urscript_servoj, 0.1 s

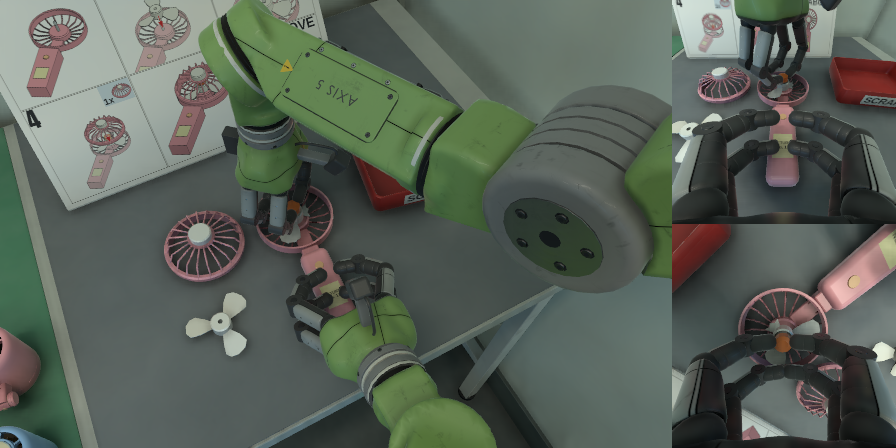R joints -9 13 21 52 147 104 33, 533 -124 27, -1 -1 -100, -56 83 0, 11, tips 19 -14 130, 18 13 130, -18 6 130, -18 -6 130. L joints -65 -19 22 66 93 51 -10, 408 -102 44, 86 -26 -44, -29 -96 0, 8, tips 18 12 130, 18 -12 131, -18 -12 131, -18 12 131. Torso joints 838. Base. Camera 187 67 604, 41 -34 -85, -64 -77 -1
servoj([-0.1613, 0.2214, 0.3686, 0.9006, 2.5698, 1.8104, 0.5705]) # right
rq_move(232) # right
set_thumb([0.019, -0.014, 0.130]) # right
set_index([0.018, 0.013, 0.130]) # right
set_middle([-0.018, 0.006, 0.130]) # right
set_ring([-0.018, -0.006, 0.130]) # right
servoj([-1.1263, -0.3363, 0.3900, 1.1493, 1.6165, 0.8917, -0.1666]) # left
rq_move(239) # left
set_thumb([0.018, 0.012, 0.130]) # left
set_index([0.018, -0.012, 0.131]) # left
set_middle([-0.018, -0.012, 0.131]) # left
set_ring([-0.018, 0.012, 0.131]) # left
set_torso([0.838])
set_base([0.000, 0.000, 0.0000])

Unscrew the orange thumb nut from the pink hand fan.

servoj([-0.1735, 0.1827, 0.4172, 0.8928, 2.5768, 1.8053, 0.0350]) # right
rq_move(255) # right
set_thumb([0.019, -0.004, 0.124]) # right
set_index([0.018, -0.004, 0.121]) # right
set_middle([-0.018, -0.009, 0.120]) # right
set_ring([-0.018, 0.009, 0.120]) # right
servoj([-1.1258, -0.3173, 0.3672, 1.1252, 1.5956, 0.8873, -0.1325]) # left
rq_move(240) # left
set_thumb([0.018, 0.011, 0.131]) # left
set_index([0.018, -0.011, 0.131]) # left
set_middle([-0.018, -0.012, 0.132]) # left
set_ring([-0.018, 0.023, 0.137]) # left
set_torso([0.837])
set_base([0.000, 0.000, -0.0003])
